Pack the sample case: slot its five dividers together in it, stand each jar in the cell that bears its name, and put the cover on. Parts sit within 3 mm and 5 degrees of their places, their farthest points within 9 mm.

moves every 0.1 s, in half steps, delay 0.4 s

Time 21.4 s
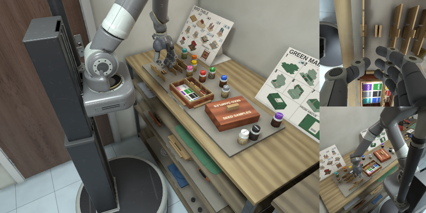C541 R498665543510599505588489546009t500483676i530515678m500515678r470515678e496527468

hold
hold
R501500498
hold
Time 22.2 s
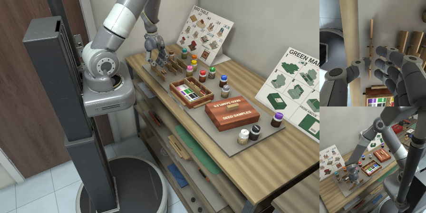C541 R492670549509599505588489546009t500483676i530515678m500515678r470515678e495530477

R500536500t500505500i500496500m500496500r500496500
R498532499
R500522500t500505500i500496500r500496500
Rt500505500i500495500m500496500r500496500
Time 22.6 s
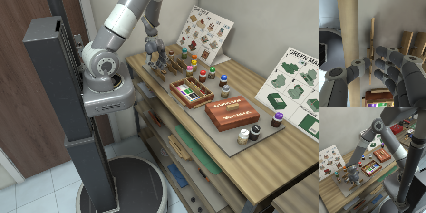C541 R492677549509599505587490547009t500483676i530515678m500515678r470515678e497534481

R501500498t500499500i500500501m500496500r500496500
Rt500502499i500499500m500499500r500499500
Rt500507497i500497498m500499499r500498499
Rt500512495i500495497m500497498r500497498
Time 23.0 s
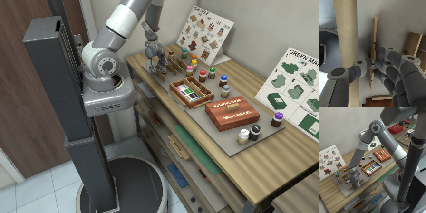C541 R492681549509599505587489547001t500487676i530511678m500511678r470511678e498536484

Rt500512495m500496498r500496498
R500492500t500512495i500494498m500495498r500494498
R500478500
R500458500t500511495e498480471
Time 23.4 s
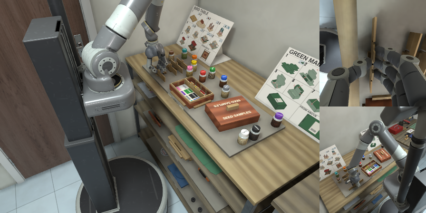C541 R492681549509599505587489547000t500488676i530511678m500511678r470511678e498536484

R501438498r500494497
R505428493
R510430487
R524446466
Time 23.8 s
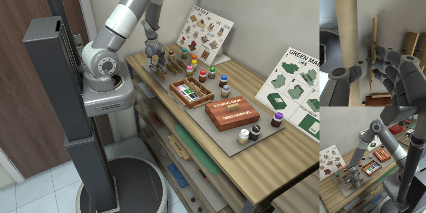C541 R492676549509599505588489547000t500488676i530511678m500511678r470511678e497534480

R545470440501500503500
R558490424
R561498421e507486434
R561500421502500501500e506490436
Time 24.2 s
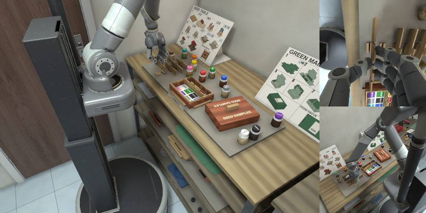C541 R494662545510599505587489547000t500488676i530511678m500511678r470510678e493525469

R561502421e501490438
R560502418e500492440
R559500420
R561500421500500500500
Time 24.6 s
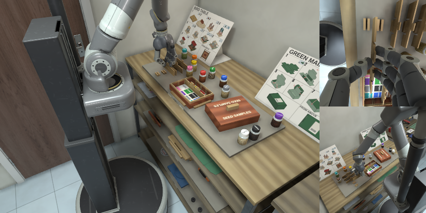C541 R508660528508599507587489547000t500488676i530511678m500511678r470510678e493521454

R562500419
R558508424
R550524432502502501500
R536534452e527522470
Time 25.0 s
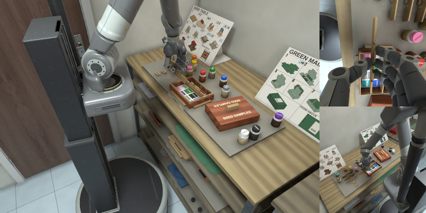C541 R521661510508599508587489547000t500488676i530511678m500511678r470510678e493520441

R518534477
R505526493498500499500
hold
hold
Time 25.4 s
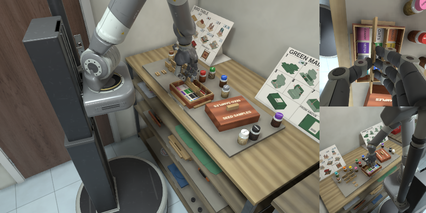C541 R532665495507599509588489547000t500488676i530511678m500511678r470510678e496522431

hold
R500500500
R500502500
R498506499501498498500
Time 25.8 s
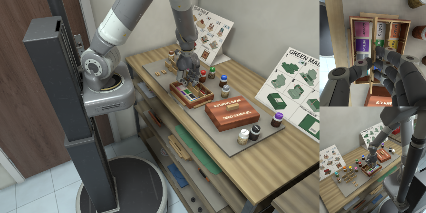C541 R533668494507599509588489547000t500488676i530511678m500511678r470510678e498524432

R498508499
R498508499m500494497
R501506496
R506504491
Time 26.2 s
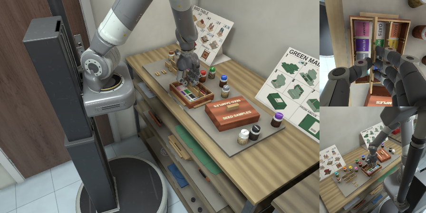C541 R533669494508599509587489547000t500488676i530511678m500511678r470510678e499524432

R504504491
R502508494498500499500
R501512496496500499500
R501514498496502499500
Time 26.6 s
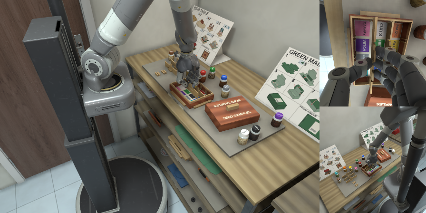C541 R533670494508599509587488548000t500488676i530511678m500511677r470510677e499524432

R500516500496502499500
R501516498
R501512498
R501508496
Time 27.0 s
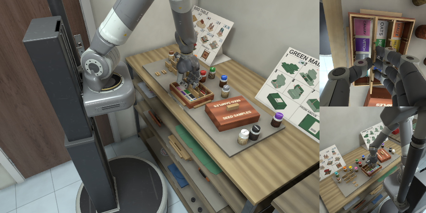C541 R533673494509599507587488548000t500489675i530511678m500511677r470510677e500525435

hold
hold
R502496494506500502500
R503486493513500505500
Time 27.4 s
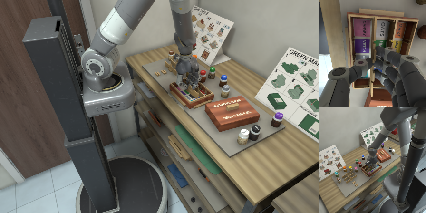C541 R532674494510599506587488548000t500489675i530511678m500511677r470511677e501526437

R503480493517502507500
R502480494517502507500
R501486498
hold
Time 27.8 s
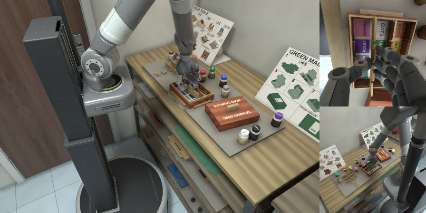C541 R533673494508599511587488547000t500489675i530511678m500511677r470511678e501525433

hold
hold
R499502502499500502500
R499502504499500504500
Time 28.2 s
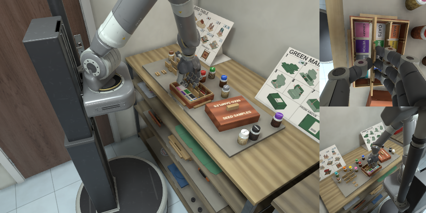C541 R533670493506598518588487546000t500489675i530511678m500511677r470511678e500526425

R499502504
R500504500
R501504496
R503502493
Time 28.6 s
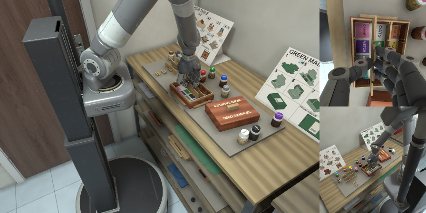C541 R533670494504598517588488546000t500489675i530511678m500511677r470511678e501527425

R502504494498500499500
R500508500496500499500
R499512502495500496500
R499514502
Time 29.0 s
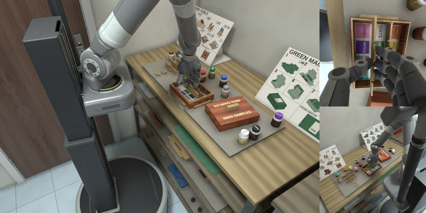C541 R533671493504598517588489546000t500489675i530511678m500511677r470511678e501527425

R497514501498500499500
R499512502
R499508502
hold
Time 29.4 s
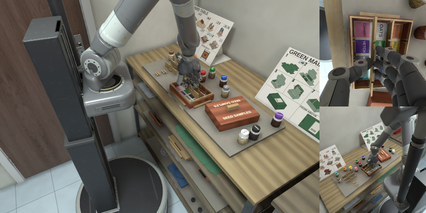C541 R533674494506599515588488546000t500489675i530511678m500511677r470511678e502527429

hold
R500500500
R500502500
R500510500
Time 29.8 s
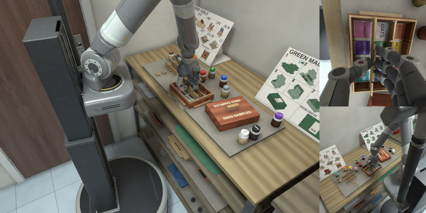C541 R533675494506599514588488546000t500489675i530511678m500511677r470511678e503528430

R500520500
R500522500t500509496m500494498r500493497
R500520500t500507497i500495498m500496499r500495498
R500512500t500502499i500498499m500498499r500498499
R500506500t500499500i500501500m500501500r500501500
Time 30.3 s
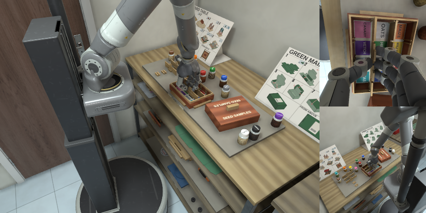C541 R533677494506599514588488546000t500489675i530511678m500511677r470511678e504529432

Rt500498500i500502500m500502500r500502500
Rt500497500i500504500m500504500r500504500
hold
Rm500501500r500501500
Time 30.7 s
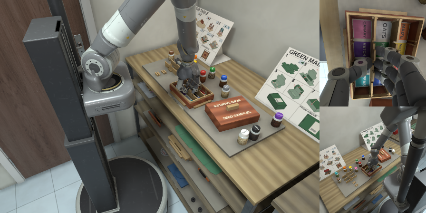C541 R533680494506599514588488546001t500487675i530512679m500512677r470512678e506530434

Rt500498500r500501500
Rt500498500
R501496498m500501500
R501486498m500501501
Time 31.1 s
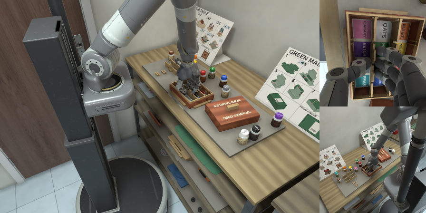C541 R533681494506599514588488546006t500485675i530515679m500515677r470515678e506530434

R500472500
R500450500t500499500
R500436500e462474466
R498446499e469480471
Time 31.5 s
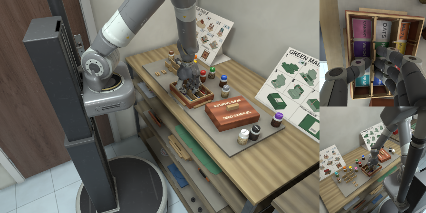C541 R533678493506599514588488546008t500483675i530516679m500515678r470515678e505529433

R500464500e479488481
R502484501
R502496501
hold
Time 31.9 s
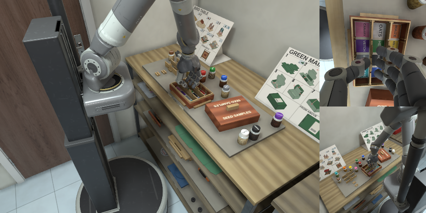C541 R532666493506599514588488546009t500483675i530516679m500515678r470515678e498524427

hold
Rt500496502i500506502m500504501r500506503
Rt500479507i500529506m500522506r500532507
Rt500456508i500560503m500548506r500565503
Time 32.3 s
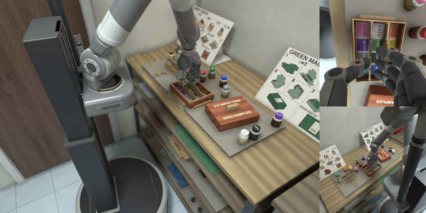C541 R533665494506599514588488546009t500483675i530516679m500515678r470515678e497523426

Rt500437501i500584488m500562500r500588485
Rt500443494i500570480m500553494r500574475
Rt500462492i500549476r500538482
Ri500524484r500516489
Rt500492497i500513490r500510492
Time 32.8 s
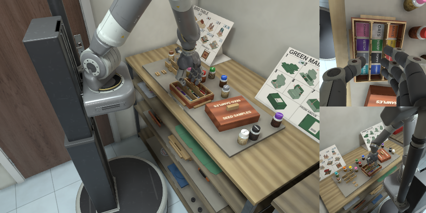C541 R533665494506599514588488546069t500456684i530558685m500548685r470561685e497523426

Ri500506495m500502499r500509493
R499500502t500506499m500493500
R497500507t500511499m500489499r500503498
R493498517t500510499m500489499
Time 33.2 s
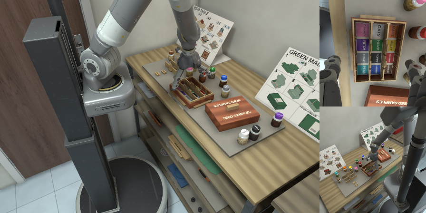C541 R533665494506599514588488546152t500409677i530621660m500589679r470618662e497523426

R492498527498500499500t500509499m500490499
R489500539t500507500m500488500
R487500551498500499500t500507500m500488500
R485500554498500499500t500507499m500488500
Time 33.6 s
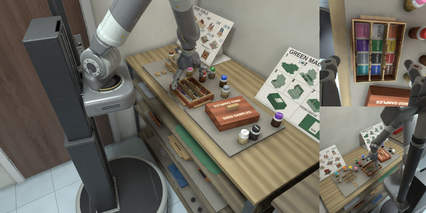C541 R532665495506599514588488546140t500417677i530624657m500580679r470625657e497523427

R483500555498500499500t500507499m500488500
R482498557498500499500t500507499m500488500
R484498558498500499500t500508500m500488500e510508540
R482500557499500497500t500509500m500488500e510510540
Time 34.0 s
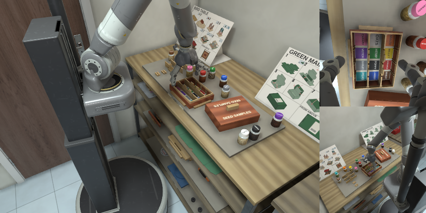C541 R530665504506599513588489546118t500425676i530624657m500567678r470625657e499524436

R482500557499500497500t500510500m500488500
R482498557498500499500t500510500m500488500
R484498558498500499500t500510500m500488500
R484500556498500499500t500510500m500488500
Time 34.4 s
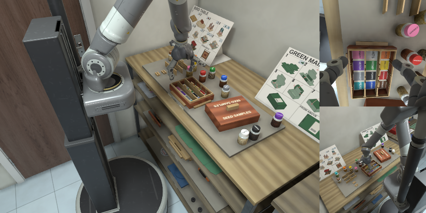C541 R526665517507599511588489546095t500434676i530624657m500552678r470625657e501525445

R483500555498500499500t500509500m500488500
R482500557t500512500m500488500
R482500557499500497500t500512500m500488500
R483498555t500512500m500489500e505518541
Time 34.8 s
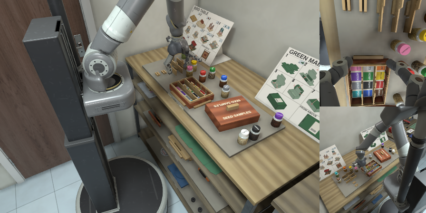C541 R522665530507599509588489546070t500445676i530624657m500538678r470625657e502528455

R482498557498498499500t500512500m500495500
R484500556498500499500t500512500m500496500
R484500556498500499500t500512500
R482500551498500499500t500512500
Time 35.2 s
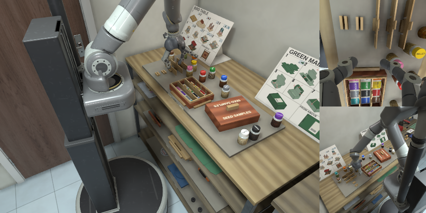C541 R518665542508599508588489546043t500457676i530624657m500523678r470625657e503531465

R487502540
R492504527t500502499i500499501m500494498r500499501
R497508514t500503500i500501500m500499500r500500499
R499508504t500503499i500499500m500497499r500499500
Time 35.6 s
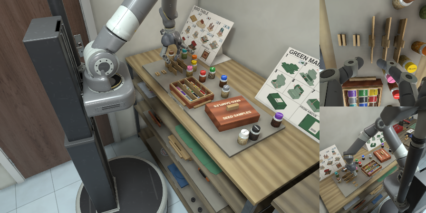C541 R514665555508599506588490547025t500470676i530624657m500518678r470625657e503535475

Rt500507498i500497503m500492497r500498502
R500500500t500500501i500500499m500501500r500503497
Rt500503499i500502498m500496499r500503497
Rt500501501i500504496m500506502r500504496
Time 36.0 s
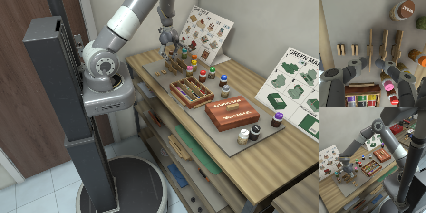C541 R513667560509599505588490547015t500477676i530624657m500515677r470621660e503537478

R501508498r500503497
R499522497498498499500r500503497
R499534497
R500538500r500503497
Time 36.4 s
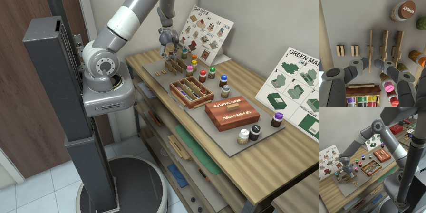C541 R513667560509599506588490547009t500479675i530620661m500512676r470620661e503537478

R501536498t500505500m500496500r500507494
R499530497r500507494e510518508
R498520499m500496500e509512504
Rt500505500m500496500
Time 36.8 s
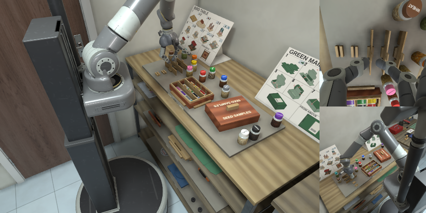C541 R513672560509599505587490548013t500480676i530620661m500517678r470618663e504541481

Rt500504500m500496500
Rt500505500m500496500
Rt500501499m500497499
Rt500505498i500502498m500491496r500498502
